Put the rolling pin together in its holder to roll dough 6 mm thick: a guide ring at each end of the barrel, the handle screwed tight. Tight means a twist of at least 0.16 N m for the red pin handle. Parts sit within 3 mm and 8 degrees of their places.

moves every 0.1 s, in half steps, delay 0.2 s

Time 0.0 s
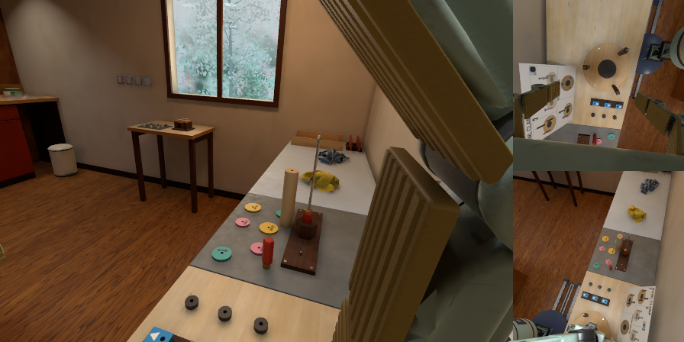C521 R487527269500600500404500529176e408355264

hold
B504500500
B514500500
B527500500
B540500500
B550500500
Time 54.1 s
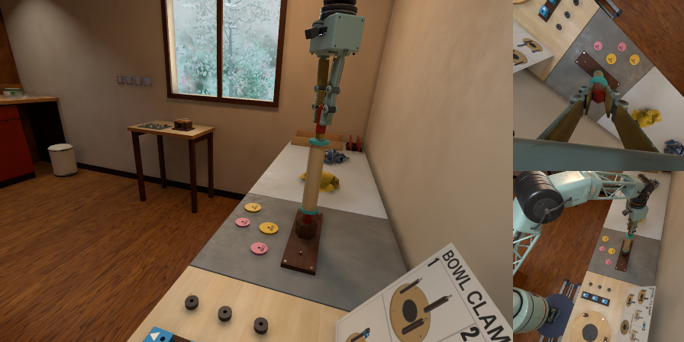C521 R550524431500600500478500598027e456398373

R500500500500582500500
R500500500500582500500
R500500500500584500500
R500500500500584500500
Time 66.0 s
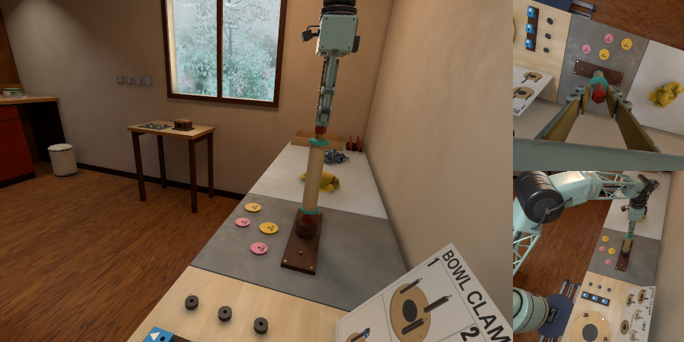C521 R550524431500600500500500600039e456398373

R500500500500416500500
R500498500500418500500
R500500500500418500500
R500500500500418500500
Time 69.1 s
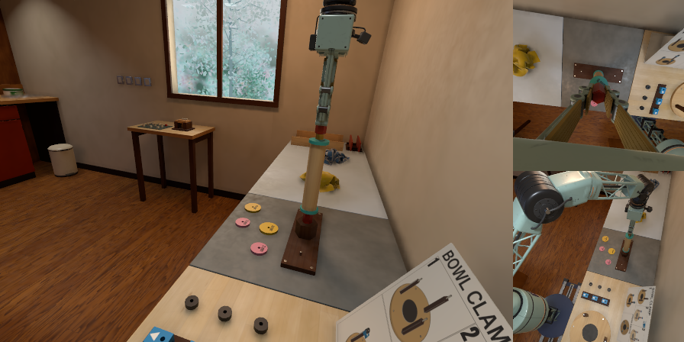C521 R550524431500600500464500407027e456398373

R500500500500582500500
R500500500500582500500
R500500500500584500500
R500500500500584500500
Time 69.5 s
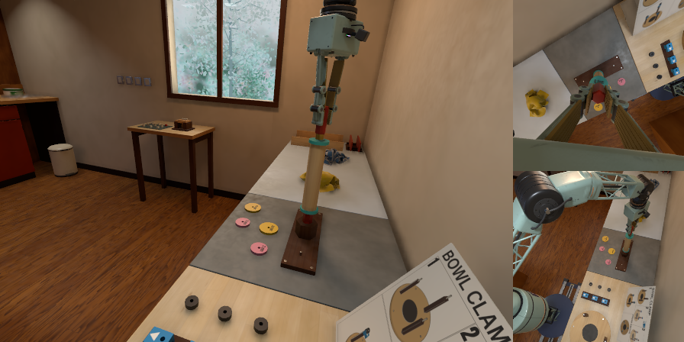C521 R550524431500600500416500445027e456398373

R500500500500582500500
R500500500500582500500
R500500500500584500500
R500500500500584500500
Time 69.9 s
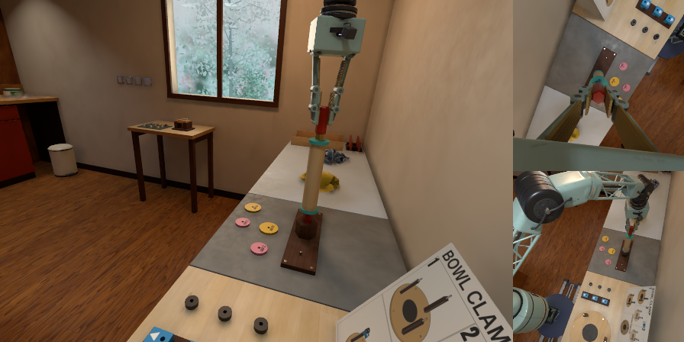C521 R550524431500600500401500511027e456398373

R500500500500582500500
R500500500500582500500
R500500500500584500500
R500500500500584500500
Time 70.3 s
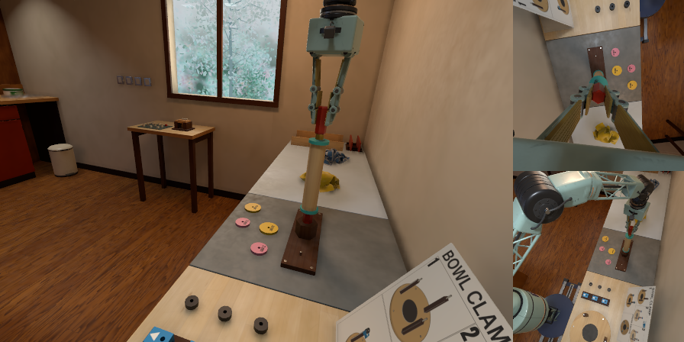C521 R550524431500600500421500561027e456398373

R500500500500582500500
R500500500500582500500
R500500500500584500500
R500500500500584500500
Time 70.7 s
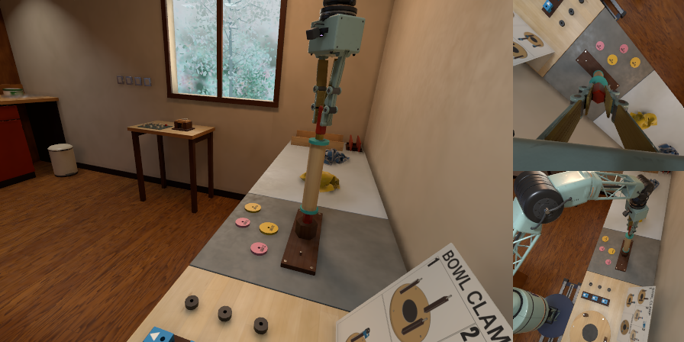C521 R550524431500600500471500596027e456398373

R500500500500582500500
R500500500499582502500
R500500500499584502500
R500500500500584500500
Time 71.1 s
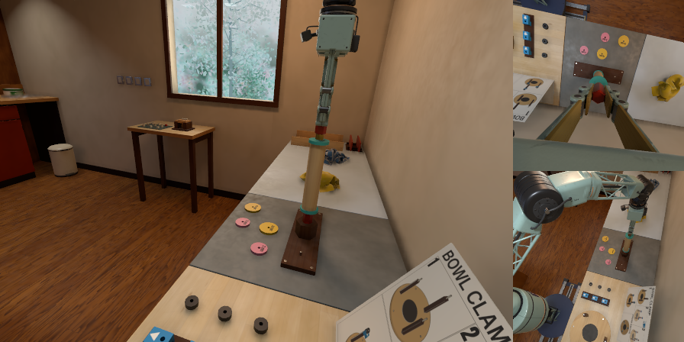C521 R550524431500600500532500595027e456397373

R498500499500582500500
R500500500500582500500
R500500500500584500500
R500500500500584500500
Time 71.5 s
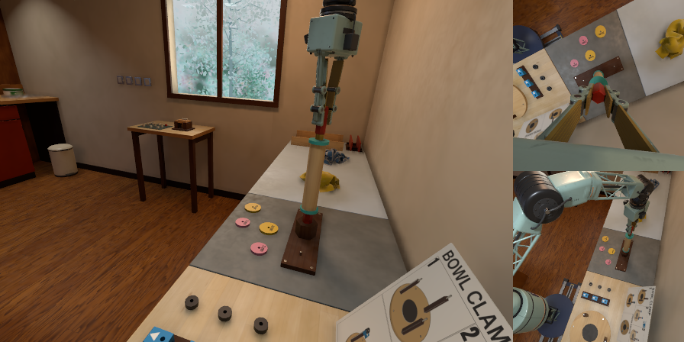C521 R550524431500600500581500559027e456398373

R500500500500582500500
R500500500500582500500
R500500500500582500500
R500500500500584500500
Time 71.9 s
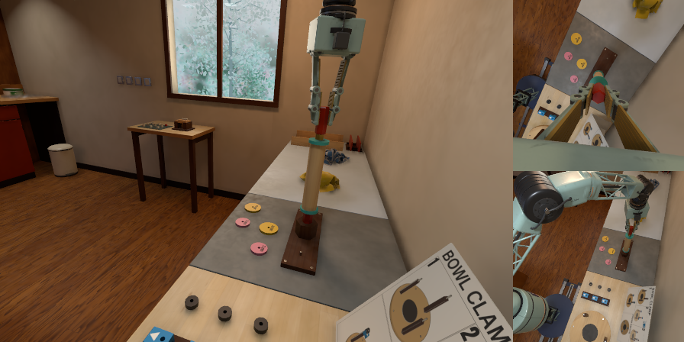C521 R550524431500600500600500501027e456398373

R500500500500584500500
R500500500500572500512
R500500500500542500500
hold
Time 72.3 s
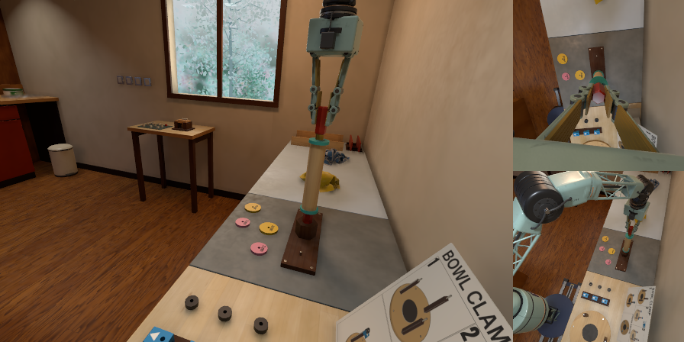C521 R550524431500600500582500443027e456398373

hold
hold
hold
R500500500500490500500
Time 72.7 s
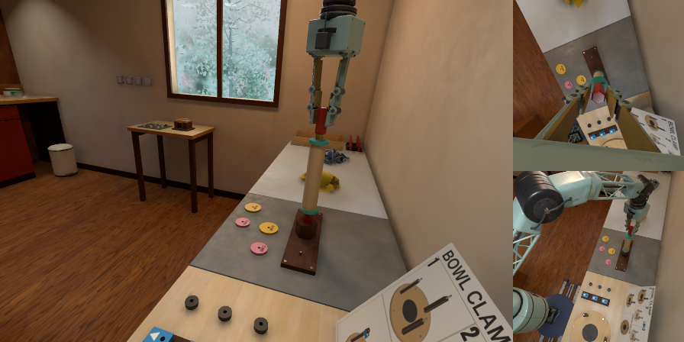C521 R550524431500600500570500428039e456398373

R500500500500458500500
R500500500500430500500
R500500500500418500500
R500500500500416500500
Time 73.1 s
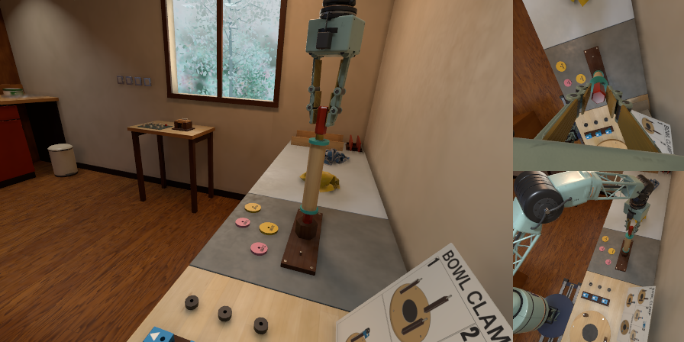C521 R550524431500600500583500444039e456398373

R500500500500416500500
R500500500500418500500
R500500500500418500500
R500500500500418500500
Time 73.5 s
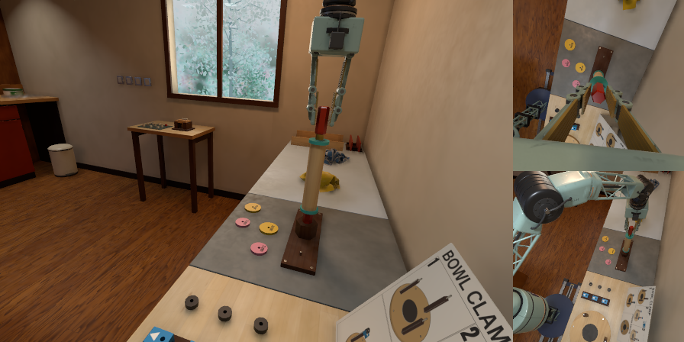C521 R550525431500600500600500495039e456398373

R500500500500416500500
R500500500500416500500
R500500500500418500500
R500500500500418500500
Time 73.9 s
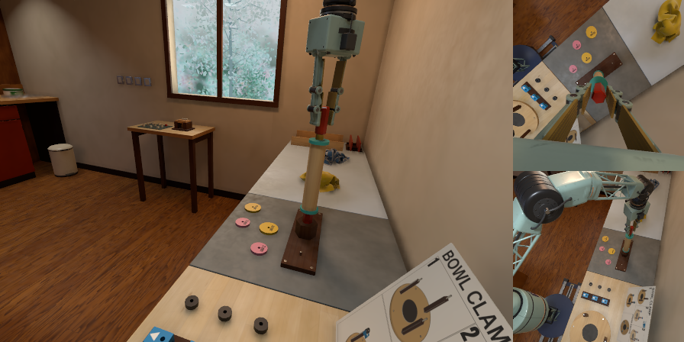C521 R550525431500600500584500554039e456398373

R500500500500418500500
R500500500500416500500
R500500500498416499500
R500500500498418499500
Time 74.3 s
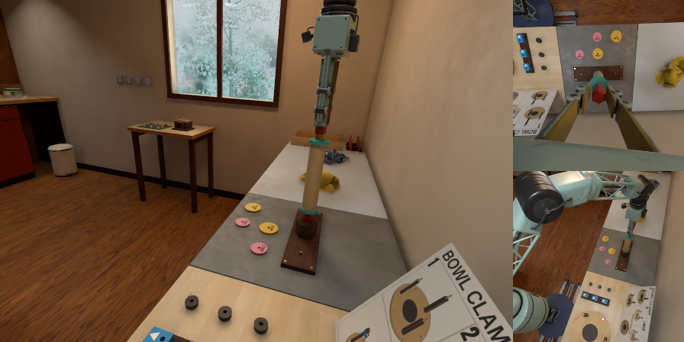C521 R550524431500600500531500595039e456398373

R499500502500418500500
R500500500500418500500
R501500498500418500500
R500500500500416500500
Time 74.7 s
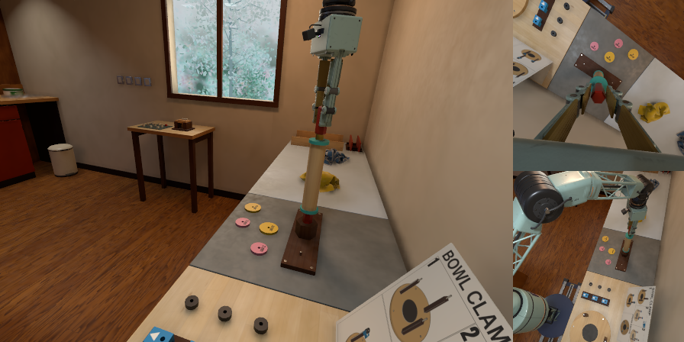C521 R550524431500600500477500597039e456398373

R500500500500416500500
R500500500500418500500
R500500500500418500500
R500500500500418500500
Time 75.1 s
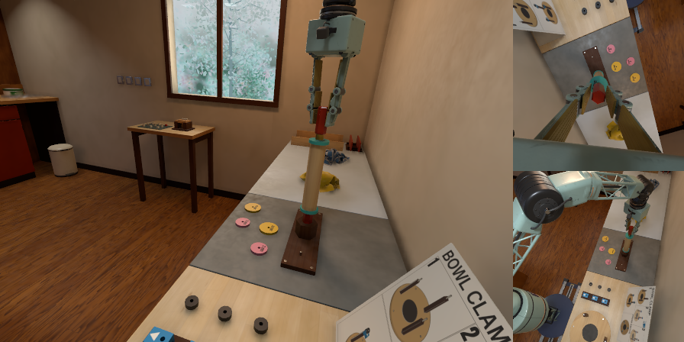C521 R550525431500600500425500566039e456398373

R500500500500418500500
R500500500500416500500
R500500500500416500500
R500500500500418500500
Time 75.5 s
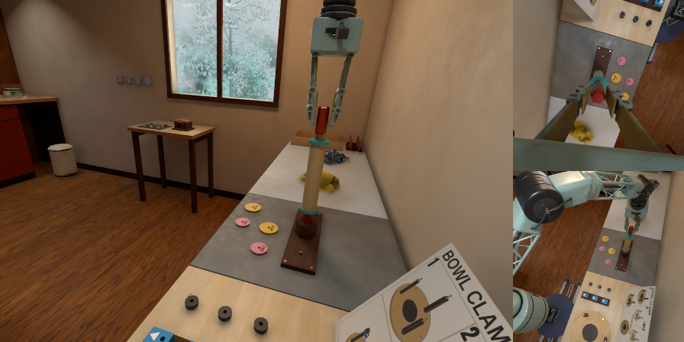C521 R550525431500600500401500511039e456398373

R500500500500418500500
R500500500500418500500
R500500500500418500500
R500500500500416500500
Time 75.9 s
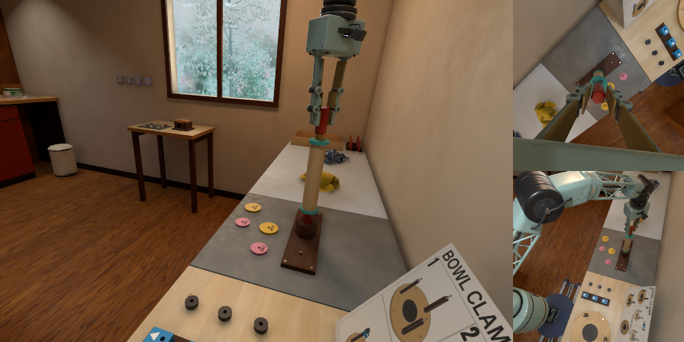C521 R550524431500600500413500451039e456398373

R500500500500416500500
R500502500500432500500
R500500500500466500500
R500500500500492500500
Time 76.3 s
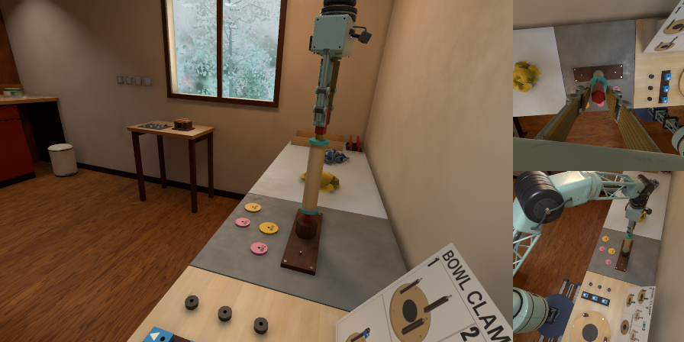C521 R550524431500600500458500409039e456398373

hold
R500500500500500500478
hold
hold
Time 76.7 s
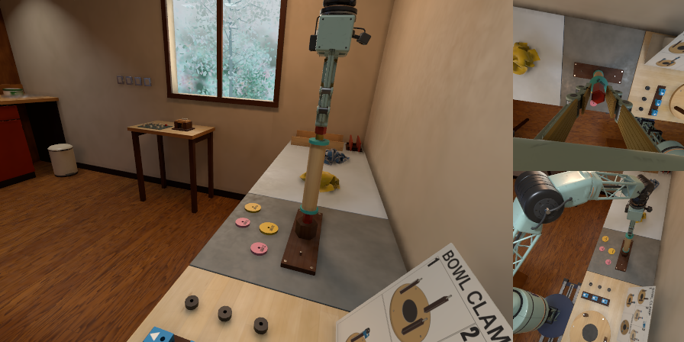C521 R550525431500600500472500404039e456398373

hold
hold
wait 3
R500500500500534500500
R500500500500568500500
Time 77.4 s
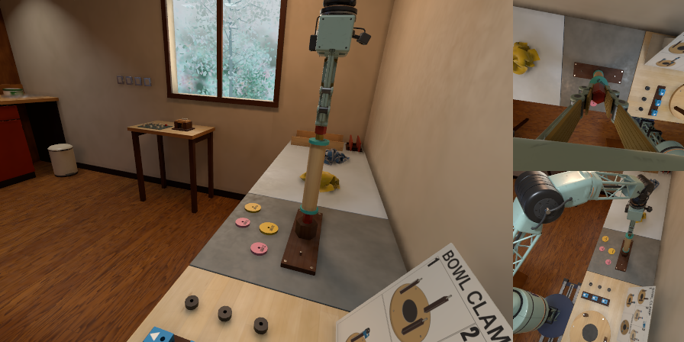C521 R550525431500600500473500404027e456398373

R500500500500582500500
R500500500500582500500
R500500500500580500500
R500500500500580500500
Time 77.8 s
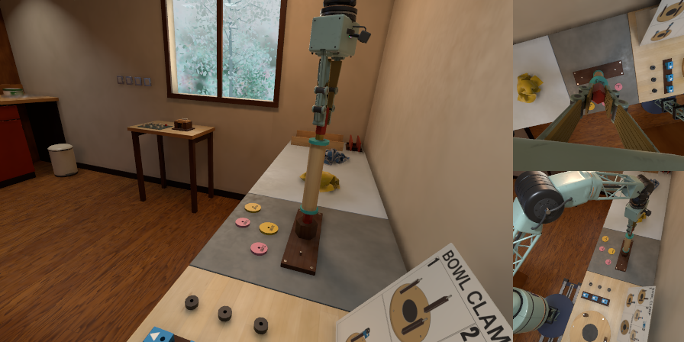C521 R550525431500600500432500427027e456398373

R500500500500582500500
R500500500500582500500
R500500500500580500500
R500500500500580500500
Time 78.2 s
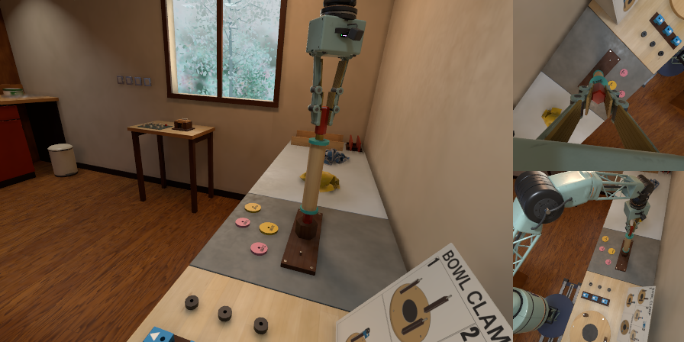C521 R550525431500600500402500479027e456398373

R500500500500582500500
R500500500500582500500
R500500500500580500500
R500500500500580500500
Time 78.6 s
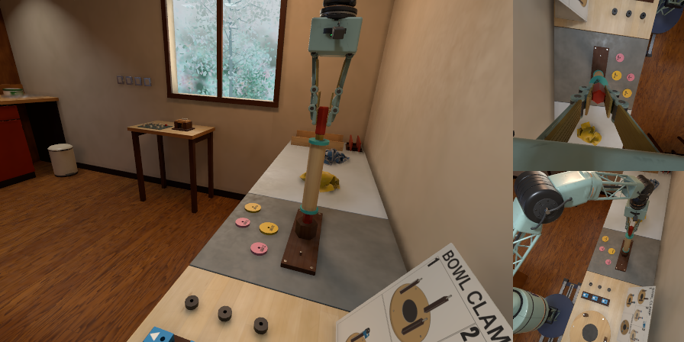C521 R550525431500600500407500538027e456398373

R500500500500582500500
R500500500500582500500
R500500500500580500500
R500500500499580502500
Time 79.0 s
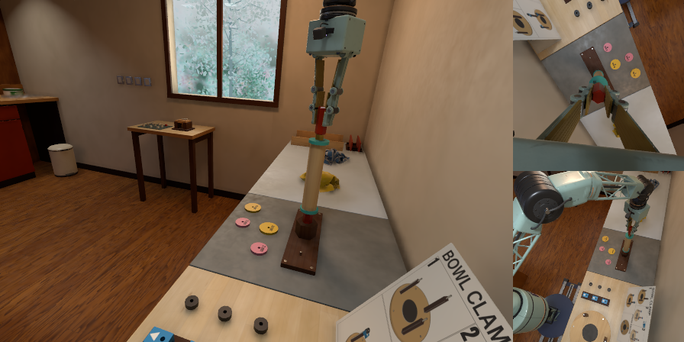C521 R550525431500600500446500584027e456398373

R500500500499582502500
R500500500500582500500
R500500500500580500500
R500500500500580500500
